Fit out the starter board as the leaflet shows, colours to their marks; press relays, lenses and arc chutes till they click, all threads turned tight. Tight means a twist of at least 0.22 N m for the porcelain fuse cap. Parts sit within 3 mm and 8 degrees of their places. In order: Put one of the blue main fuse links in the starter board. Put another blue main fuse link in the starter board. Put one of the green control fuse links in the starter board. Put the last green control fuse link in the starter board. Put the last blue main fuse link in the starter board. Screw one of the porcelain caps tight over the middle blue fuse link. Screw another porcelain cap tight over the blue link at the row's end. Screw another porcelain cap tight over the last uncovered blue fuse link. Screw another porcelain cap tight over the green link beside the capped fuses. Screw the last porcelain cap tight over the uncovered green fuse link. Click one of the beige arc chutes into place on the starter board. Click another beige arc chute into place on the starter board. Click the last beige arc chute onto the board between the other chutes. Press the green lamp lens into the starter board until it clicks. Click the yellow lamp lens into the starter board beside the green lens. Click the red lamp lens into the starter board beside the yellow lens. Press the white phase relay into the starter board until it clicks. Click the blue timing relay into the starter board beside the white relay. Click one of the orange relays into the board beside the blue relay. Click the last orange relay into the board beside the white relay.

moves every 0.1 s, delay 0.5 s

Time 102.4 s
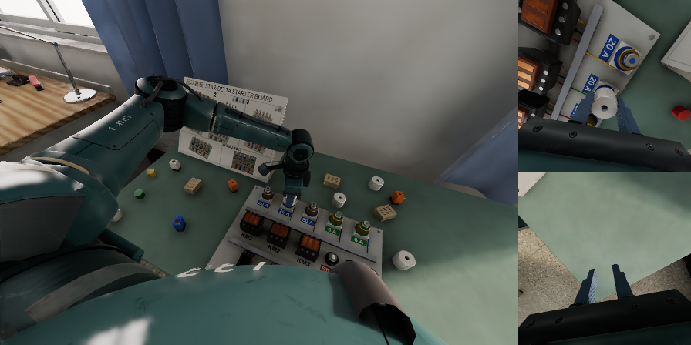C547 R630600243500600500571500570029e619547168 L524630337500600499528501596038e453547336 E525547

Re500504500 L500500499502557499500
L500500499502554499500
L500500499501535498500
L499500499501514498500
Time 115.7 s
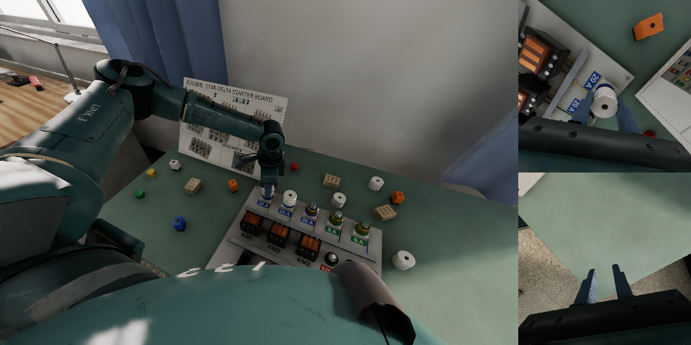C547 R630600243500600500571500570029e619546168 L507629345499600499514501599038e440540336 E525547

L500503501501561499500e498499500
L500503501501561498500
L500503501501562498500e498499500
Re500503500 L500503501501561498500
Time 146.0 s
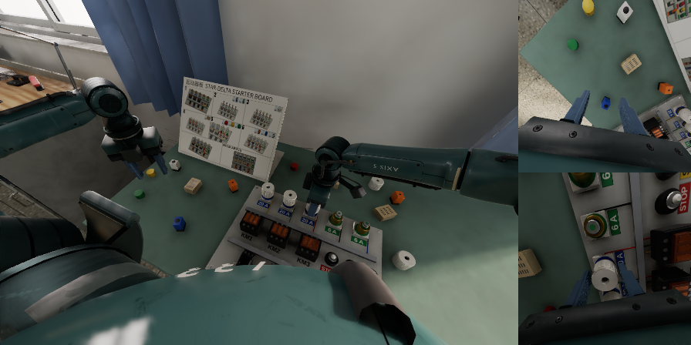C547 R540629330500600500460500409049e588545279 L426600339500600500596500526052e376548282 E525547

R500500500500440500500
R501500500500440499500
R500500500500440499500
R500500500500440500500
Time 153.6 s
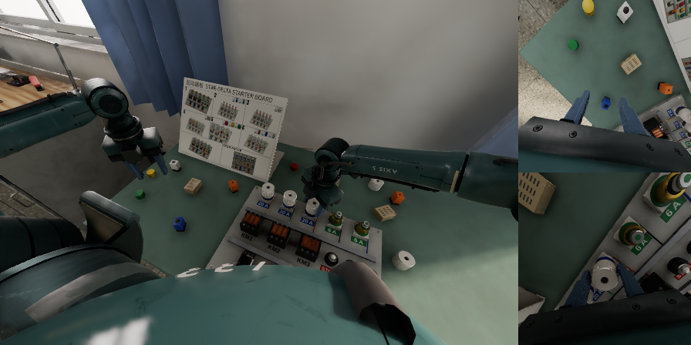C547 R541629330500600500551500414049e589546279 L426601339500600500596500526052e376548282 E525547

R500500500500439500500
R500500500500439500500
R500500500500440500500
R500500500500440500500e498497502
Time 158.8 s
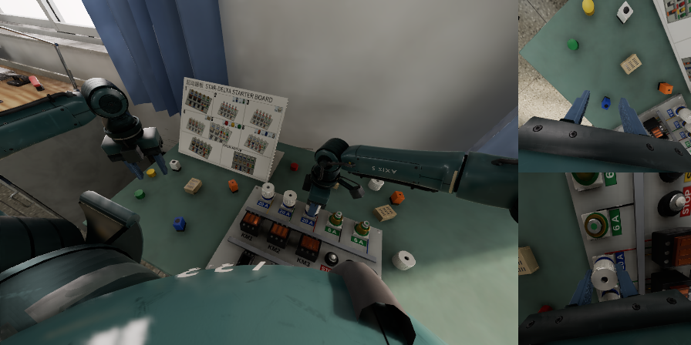C547 R540630330500600500460500408038e589546279 L426601339500600500596500526052e376548282 E525547

hold
hold
hold
R499500500500496499500
R499501500500476499500
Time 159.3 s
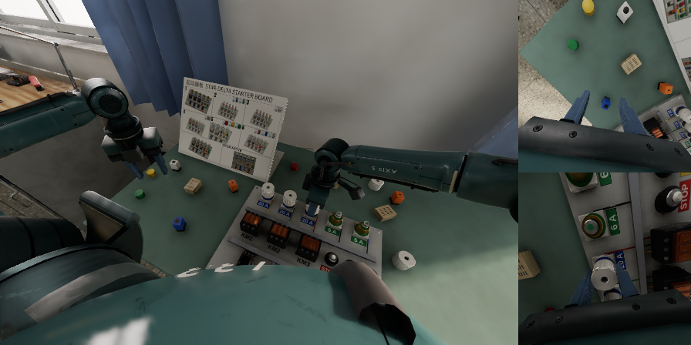C547 R540630330500600500458500409038e589546279 L426601339500600500596500526052e376548282 E525547

R500501500500454500500
R500501500500443500500
R500500500500441500500
R500500500500440500500
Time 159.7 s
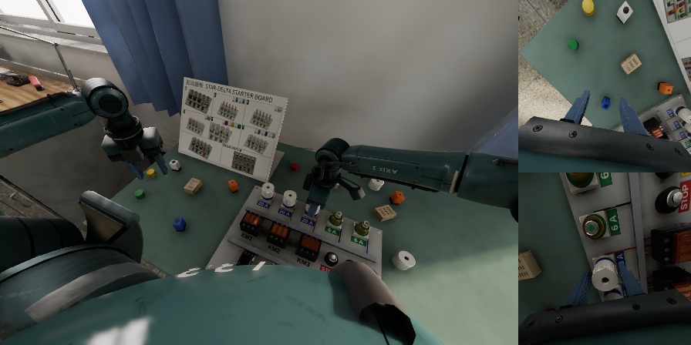C547 R541630330500600500458500409048e589546279 L426601339500600500596500526052e376548282 E525547

R500500500500441500500
R500500500500440500500
R500500500500440500500
R500500500500440500500e499497501
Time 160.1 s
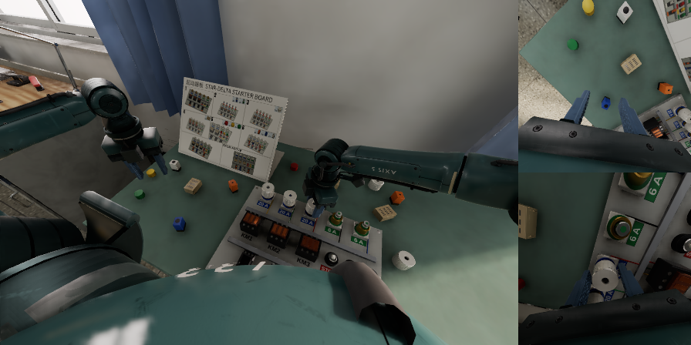C547 R541630330500600500521500402048e589547279 L426601339500600500596500526052e376548282 E525547

R500500500500441499500
R500500500500441499500
R500500500500441500500
R500500500500440500500
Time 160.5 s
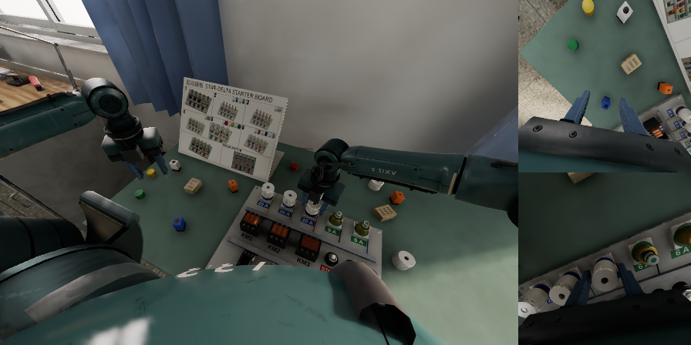C547 R540630330500600500588500452048e589547278 L426601339500600500596500526052e376548282 E525547

R500500500500440500500
R500500500499440500500
R500500500499443500460
R500500500500464500460
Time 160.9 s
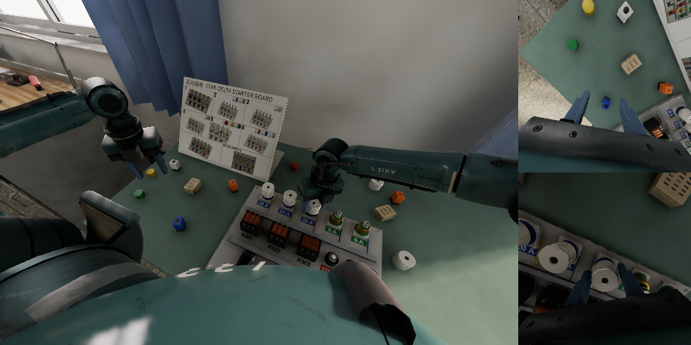C547 R541630330500600500594500534048e588546279 L426600339500600500596500526052e376548282 E525547

R500500500500486500460
R500500501500498500490
R500500501500504500490
R500500501500523500490
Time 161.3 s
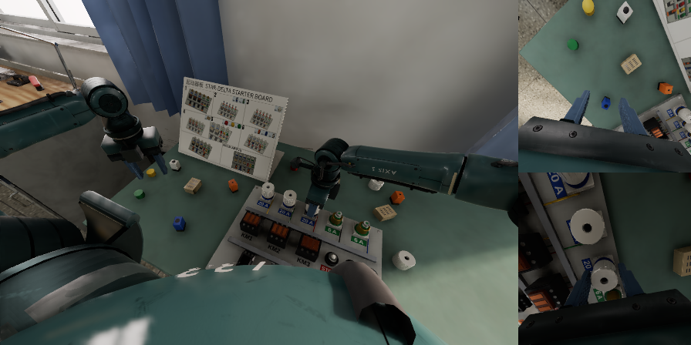C547 R541630330500600500535500594047e589547279 L426600339500600500596500526052e376548282 E525547

R500500500501544500500
R500500500501556500500
R500500500501557500500e498497502
R500500500501557500500
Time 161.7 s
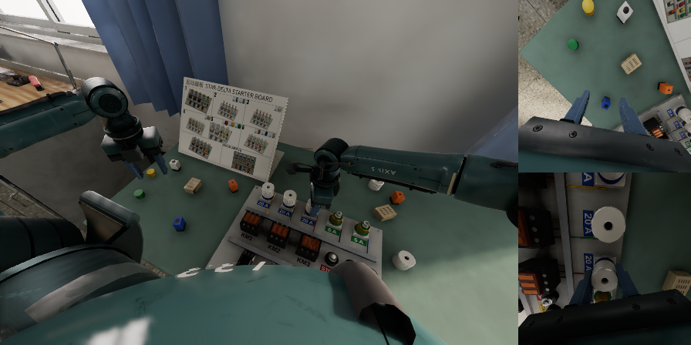C547 R540630330500600500515500599039e589547279 L426600339500600500596500526052e376548282 E525547

R500500500501557500500
R500500500501557500500
R500500500501557500500
R500500500501557500500
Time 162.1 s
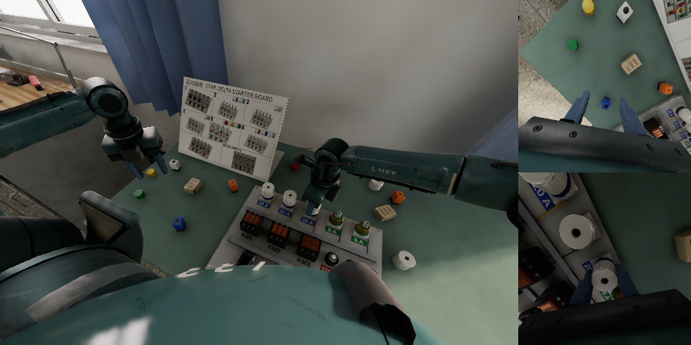C547 R540630330500600500569500572039e589548278 L426600339500600500596500526052e376548282 E525547

R500500500501557500500
R500500500500557499500
R500500500500554499500e497497502
R500500500500534499500
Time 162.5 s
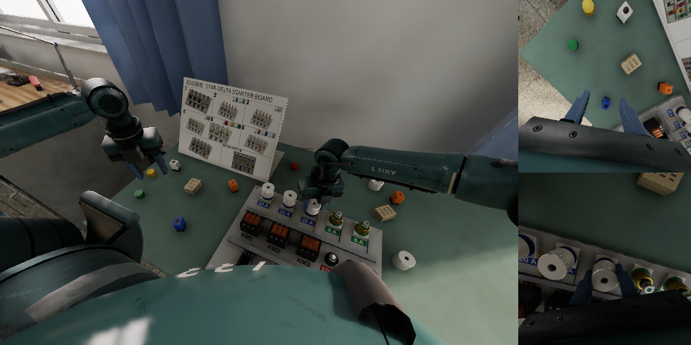C547 R541630330500600500600500498039e589547279 L426601339500600500596500526052e376548282 E525547

R500500500500514499500
hold
hold
R500500500500502500513
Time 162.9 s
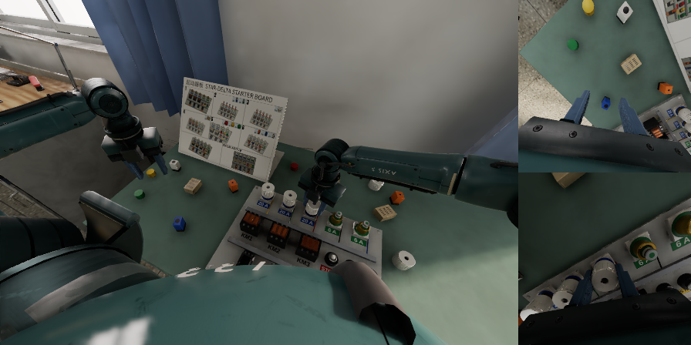C547 R541630330499600500567500426039e589547278 L426601339500600500596500526052e376548282 E525547

hold
R500501500
hold
hold
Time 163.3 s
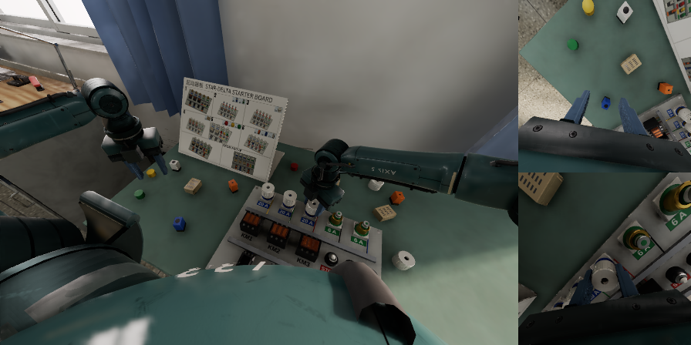C547 R541630330500600500552500414039e589547279 L426601339500600500596500526052e376548282 E525547

hold
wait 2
R500490500
R502480501500499499500
R510473505501497498500
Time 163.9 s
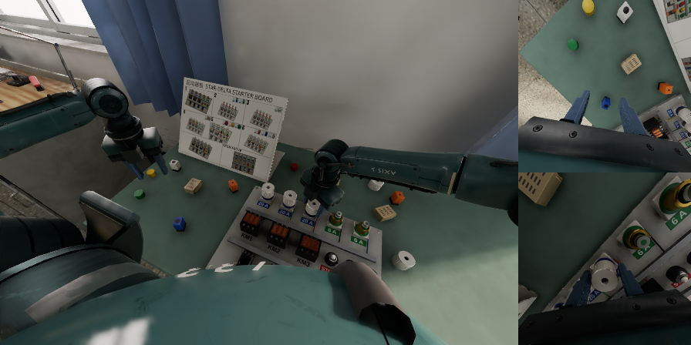C547 R541630330500600500551500414052e589547279 L426601339500600500596500526052e376548282 E525547

R520474509502495497510
R536482516504491494500
R548492522506487492500
R557498526507485491500
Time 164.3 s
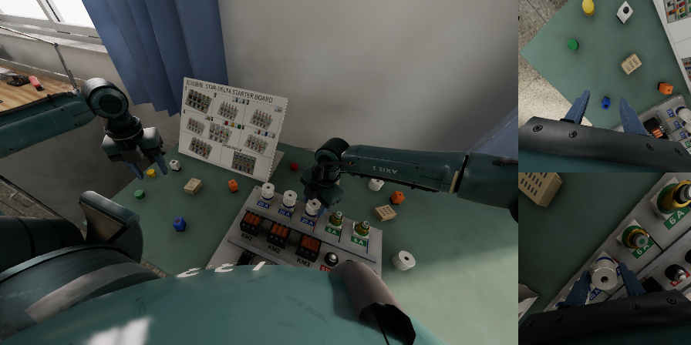C547 R541628330500600500550500414052e589546279 L426601339500600500596500526052e376548282 E525547

R559499527508485491500
R560499528508485492500
R559499528509485492500
R557499527509485493500
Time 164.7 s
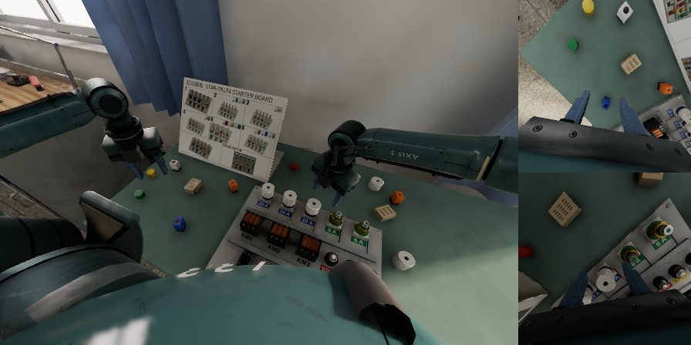C547 R551619335506600505559500419062e592540277 L426601339500600500596500526052e376548282 E525547

R555499527510485493500
R550500524509486494500
R542502521508488495500
R531510516506491497500
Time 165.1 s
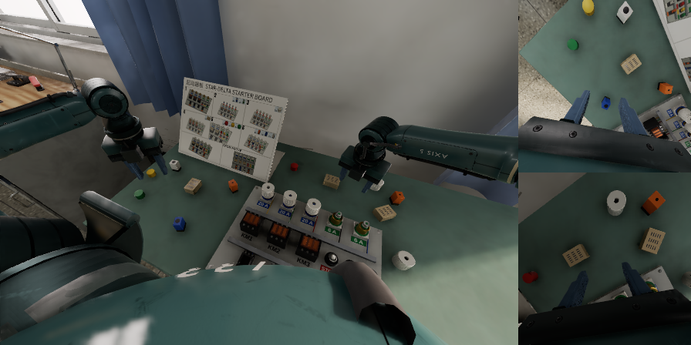C547 R576619346515597518575500434062e598539273 L426601339500600500596500526052e376548282 E525547

R520516511505494498500
R510518506
R504514502
hold
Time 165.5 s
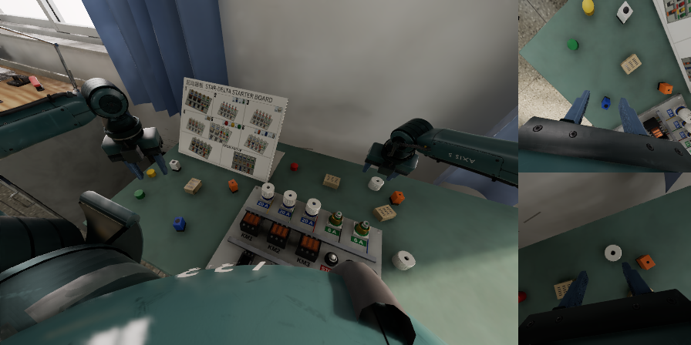C547 R598619356519592533587500451062e603542269 L426601339500600500596500526052e376548282 E525547

R500502500
hold
hold
hold
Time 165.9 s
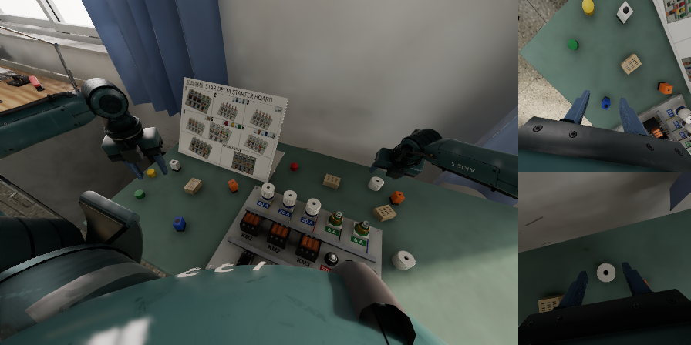C547 R606625360518590539590500457062e604548269 L426601339500600500596500526052e376548282 E525547

R499508500500500500490
R499516500
R499522500
R500521501
R500518500
R500512501
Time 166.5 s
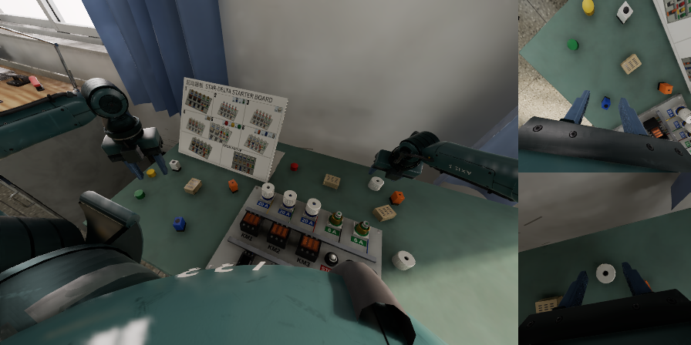C547 R606626360519590540590500457062e603549269 L426601339500600500596500526052e376548282 E525547

R500506501
hold
hold
R500500499500500500460
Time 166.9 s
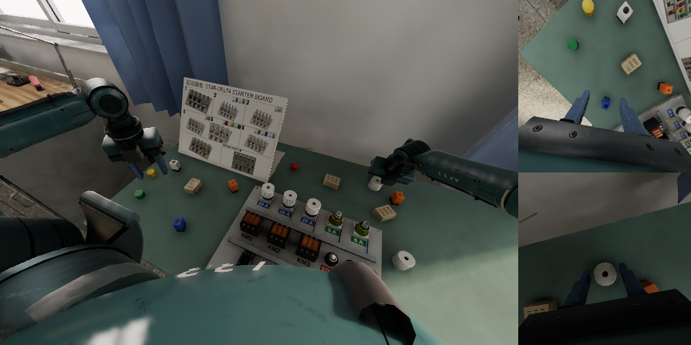C547 R605634360519590539590500457052e601554270 L426601339500600500596500526052e376548282 E525547

R500500499500500500460
R500500500500500500460
R500500500500500500461
hold
